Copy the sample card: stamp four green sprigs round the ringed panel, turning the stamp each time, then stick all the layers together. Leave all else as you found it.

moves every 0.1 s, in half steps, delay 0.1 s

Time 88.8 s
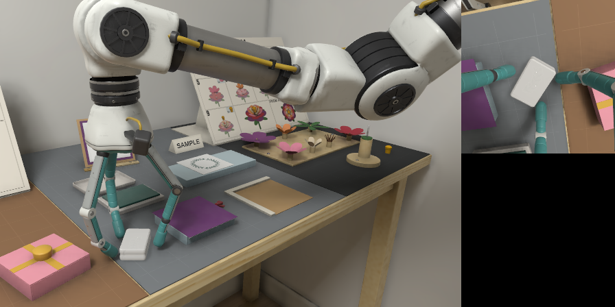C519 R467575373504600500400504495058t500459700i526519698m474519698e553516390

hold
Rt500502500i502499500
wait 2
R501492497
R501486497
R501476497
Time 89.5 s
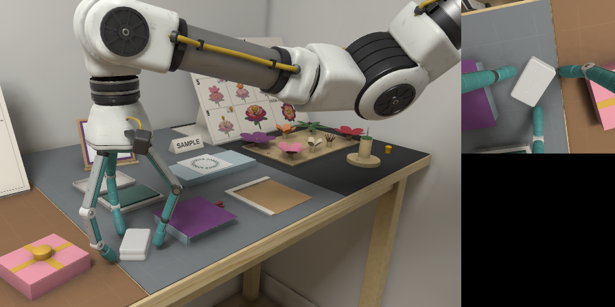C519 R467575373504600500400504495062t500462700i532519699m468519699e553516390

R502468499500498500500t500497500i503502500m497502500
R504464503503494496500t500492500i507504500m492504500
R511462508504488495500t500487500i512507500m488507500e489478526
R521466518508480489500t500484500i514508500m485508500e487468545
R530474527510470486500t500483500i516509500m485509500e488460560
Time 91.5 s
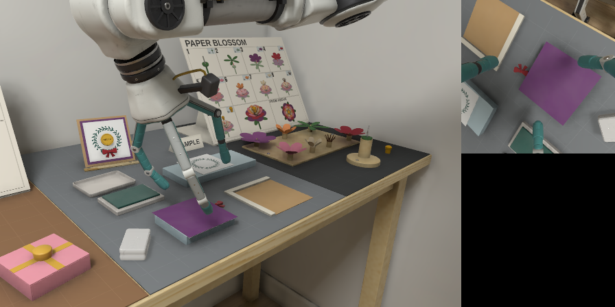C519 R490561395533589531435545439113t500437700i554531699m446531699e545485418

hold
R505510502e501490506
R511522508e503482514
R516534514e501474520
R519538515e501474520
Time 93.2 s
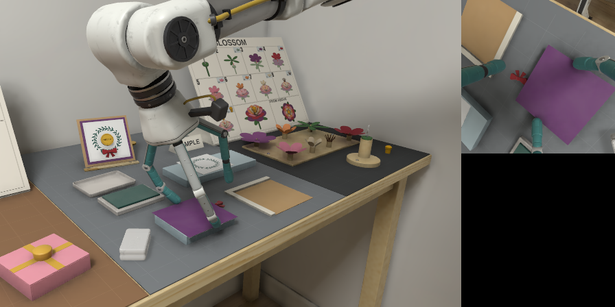C519 R493570398533589531435545439099t500447700i550528699m449527699e544478422

Re494482501
R501492497
R499482498
R497472495m507498500
R493464490
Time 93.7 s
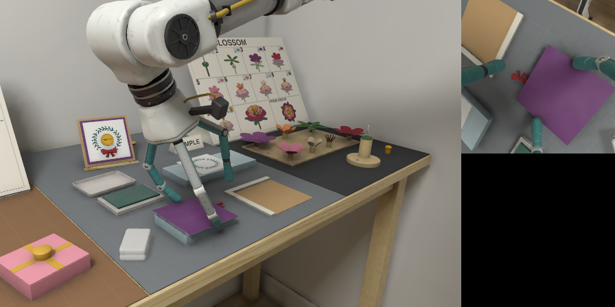C519 R493569398533589531435546439099t500447700i550527699m450527699e543475422

R489462488e488472499
R492472489e487474498
hold
hold
hold
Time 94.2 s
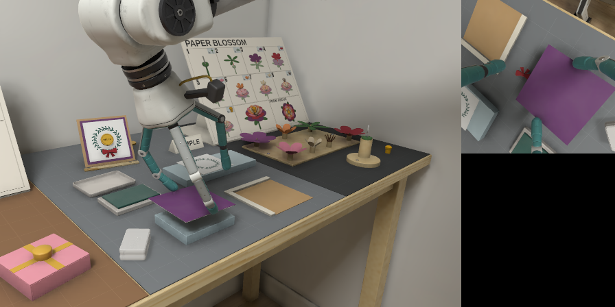C519 R492563397533589531435546439099t500447700i550527699m450527699e541471423

hold
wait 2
R509498504495484503500
R519500515491466505500
R534502527486442507500
R544504538486426507500
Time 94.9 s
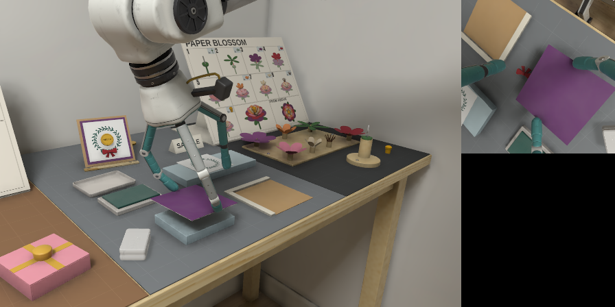C519 R493563398529590532442543431099t500447700i550527699m450527699e543470425

R549504542487416509500
R552504543490412507500
R552504543495412507500e588464574
R552504543499410507500
R552506543504410507500
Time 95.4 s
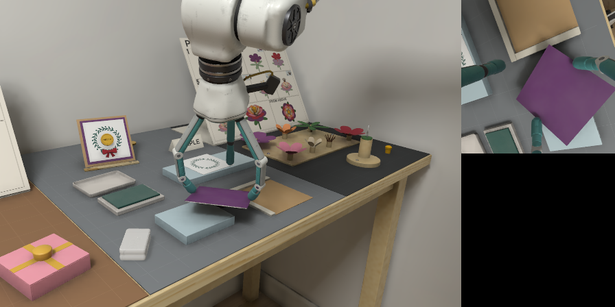C519 R501565408503594534490534407098t500447700i550527699m450526699e559465441

R553508540510410506500
R553508540514412506500e603486550
R550508539519414506500e622518544
R545506535519424506500e631540535
R539506527519438506500e623550524
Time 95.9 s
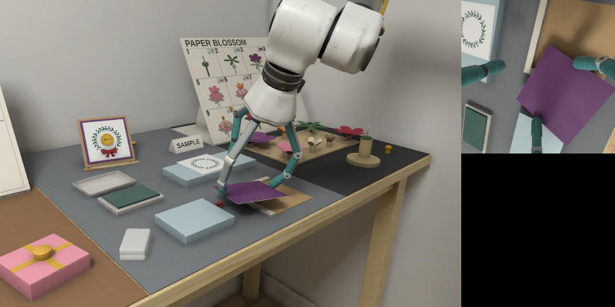C519 R510566417477591535544542421098t500447700i550527699m450526699e579461452

R524502517513460504500e586534514
hold
R503498501
R499498498
hold
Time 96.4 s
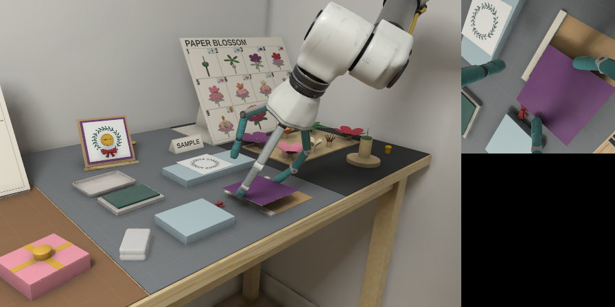C519 R513567420467588535560548436098t500447700i550527699m450526699e594467455

hold
hold
hold
R500498500
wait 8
R511500508503500501500e530514502
R524504519504500503500e555524501
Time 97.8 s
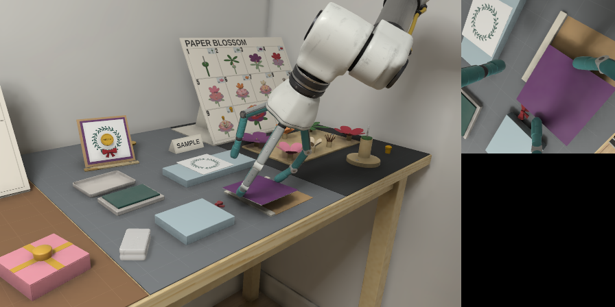C519 R513567420467587535560548436098t500447700i550527699m450526699e594467455

R539508532504502503500e574522504
R544510536505502504500e582522502
R535518529e570530495
R523526518504500503500e550532492
R510528506
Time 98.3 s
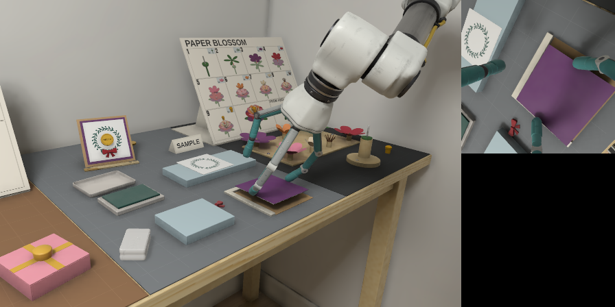C519 R520569427465586537558551437098t500447700i550527699m450526699e607472455

R502522504500500500500
R496514505490500489500
R490508507480500479500
R488506511472500472500
R486508512467500467500
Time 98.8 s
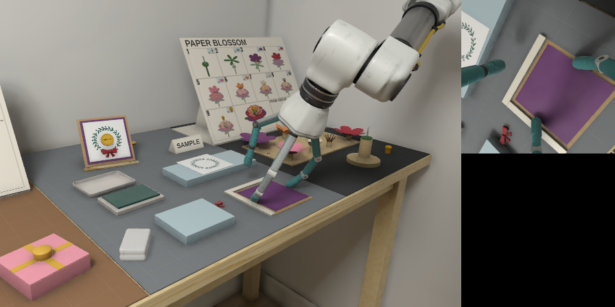C519 R520574428471590532561544434098t500447700i550526699m450525699e608473455

R489510513465500468500
R489510513466500470500
R491508509475500479500t500498500i496501501m504501501
R492504506486500487500t500494500i500503501m500504501
Rt500492500i503504501m497505501
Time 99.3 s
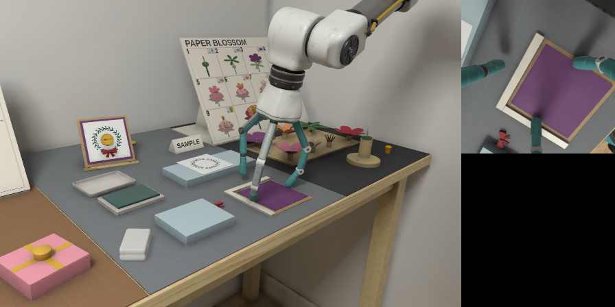C519 R519575429489599512567516428099t500446700i550527699m450526699e601465457

Rt500493500i504504500m496505500
Ri504503500m496504500
Ri505503500m495504500
R502496495
R502490495m495504500
R502486495m495504500
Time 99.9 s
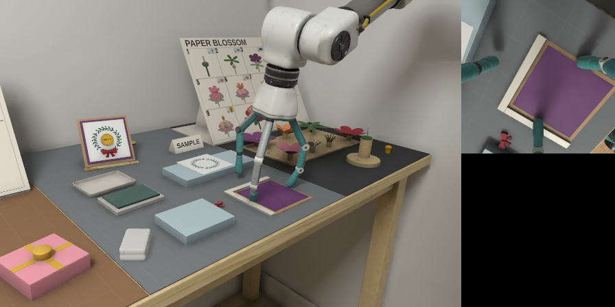C519 R518575430491599510567514427110t500438700i554531700m448530700e600464457

R500482496i499499500m495503499
R500486496
Ri498499500m501498500
hold
Rm503498501
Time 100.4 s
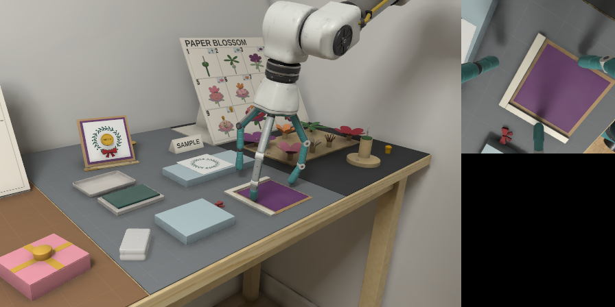C519 R519573430491599510568514428115t500438700i555531700m443533699e601463457

Rm502499500
hold
R501498497t500505500i496497500m504498500
R503500496t500511500i491495500m508495500
Rt500511500i490494500m510494500
R503502494t500503500i495497500m506496500
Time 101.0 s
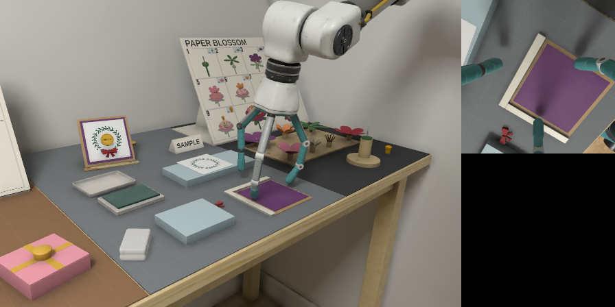C519 R519573430491599510568514428098t500446700i548528700m451528700e601462457

Rt500501500i499500500m501500500
R503502494t500501500i498499500m501499500
R502504495t500507499i493496499m506496499
R503508496t500502500i499499500m501499500
R501510497
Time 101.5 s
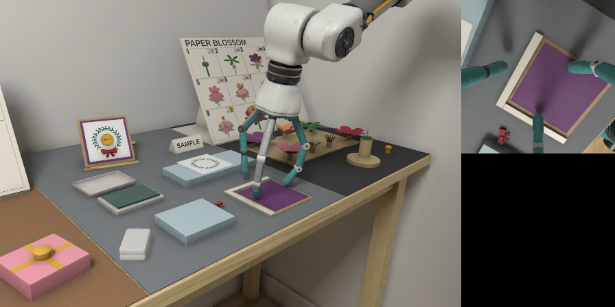C519 R519574429491599510568514428083t500452699i541524699m459524699e601463457

R501512497
R500510496
hold
R501506497
hold
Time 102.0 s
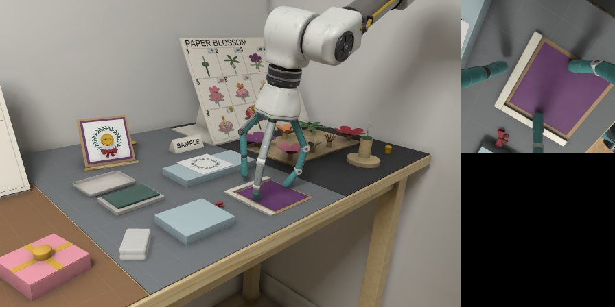C519 R519575429491599510568514428086t500450700i544524699m458524699e600464457

hold
R501492497i500501500
R498476501t500497500i502503500m496503501
R487460509505500506500t500492500i507506500m491506501e507478505
R468448521510500511500i506504500m493504500
R446452539517498516500i504502500m497502499
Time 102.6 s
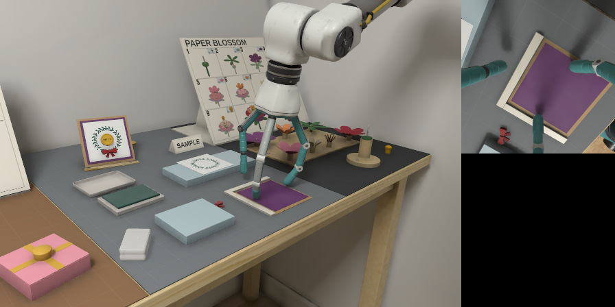C519 R519573429490599511567514428094t500447700i546527699m453527700e601462457

R427462554523498522500
R414470565527498526500
R409474568528496528500
R413476566527496526500
R420478562526496525500
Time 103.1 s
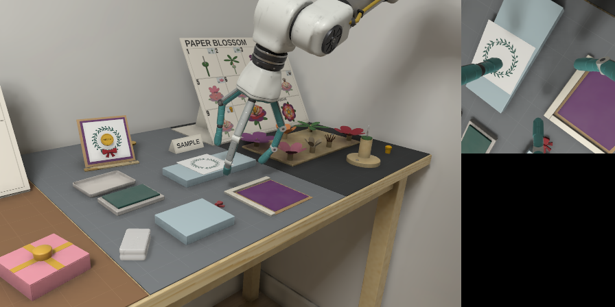C519 R504565441476594525565535432102t500443700i549529699m450529699e598461457

R434482550522498520500
R451486537515498517500
R472492519510500511500
hold
hold
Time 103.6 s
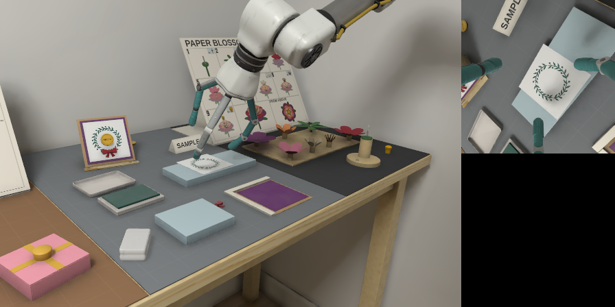C519 R490561453464586536560552439102t500443700i549529699m450529699e595464456

R499498498
hold
hold
R495508503e496498500
R489520508
R481530515500498500500
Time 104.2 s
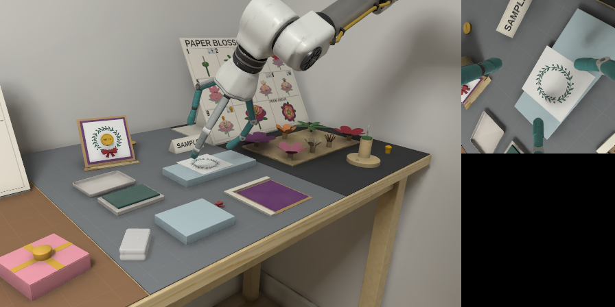C519 R489562453463585537560553440102t500443700i549529699m450529699e595465456

R479532516
R482530514
R489522508t500502500i498498500m503498500
R495514503t500508500i493495500m508495500
R501508497t500512500i490494500m510494500
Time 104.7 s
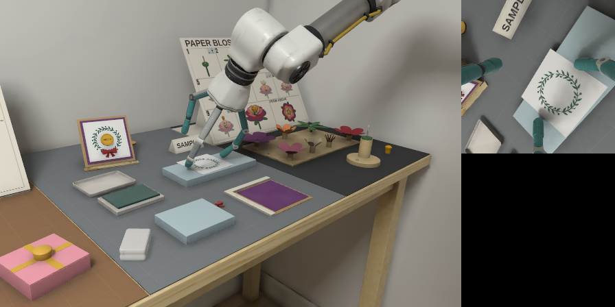C519 R486568456463585537560553440101t500443700i549529699m451529699e591467454

Rt500503500i496498500m504497500
Rt500506499i489495499m509495499
Rt500506499i488495499m509495499
R498498496
Rt500507500i490496500m506497500
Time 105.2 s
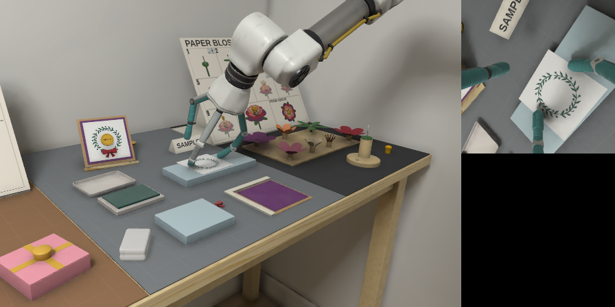C519 R486569456463585537560553440075t500455699i540522699m464521698e591468454

Rt500497501i504503501m494503501
Rm493504501
R501494497
hold
R501490497
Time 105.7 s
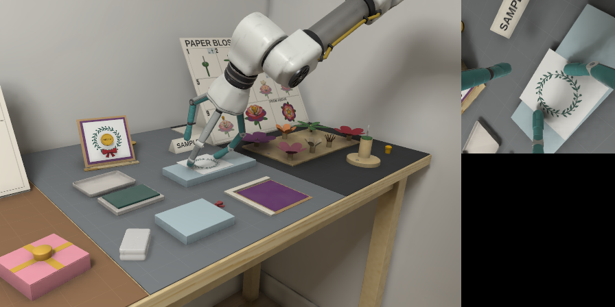C519 R486569456463585537560553440076t500455700i538522699m462522699e591468454

R503482496i501500500
R503472494
R508464489
R510462486
R510470488
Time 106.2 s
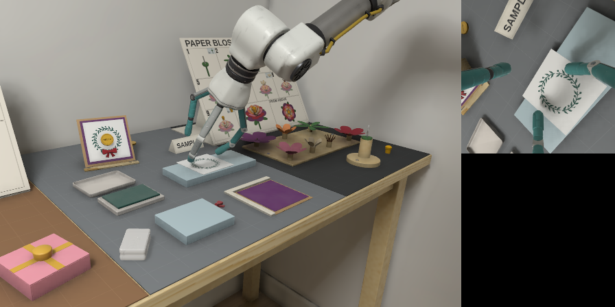C519 R486566456462585537560553440077t500455700i539522699m461522699e592466455

hold
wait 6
R500498496
hold
hold
R499500498t500495500i505503500m495503500
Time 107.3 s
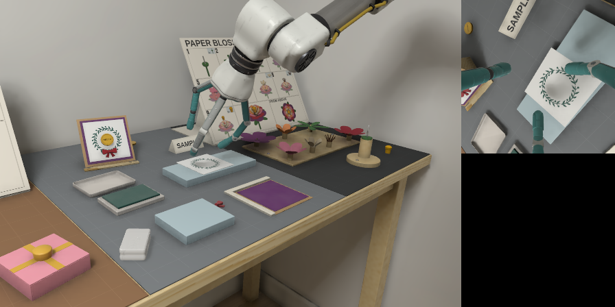C519 R487562454463585537560553440077t500455700i539522699m461522699e593464455

R499504498t500489500i510506500m490506500
R498512501t500489500i510506500m490506500
R498516501
R496518502
R495518503
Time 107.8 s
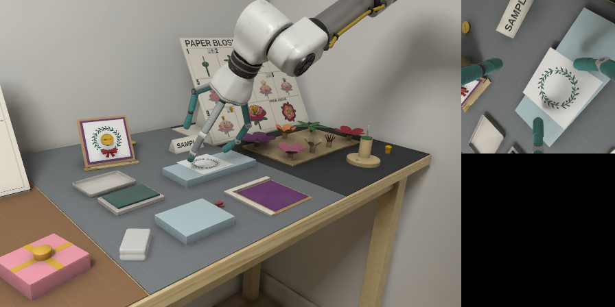C519 R487565455463585537560553440101t500443700i549529699m451528699e593465455

R493516504
R491512505
R493510504
R495508503
R497508499
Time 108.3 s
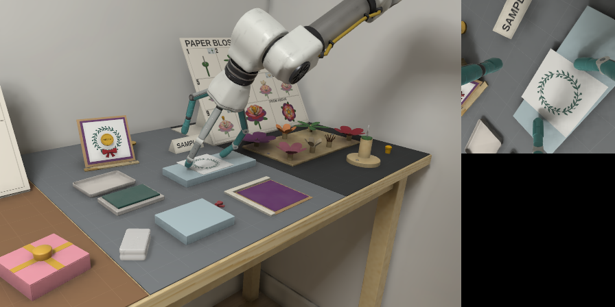C519 R486568456463585537560553440102t500443700i550529699m451529699e592467454

R499506498t500502500i498499500m503498500
R501504497t500508500i493496500m508496500
R503502496t500511500i490494500m510494500
Rt500504499i494497500m505497500
Rt500503499i490496499m508496499
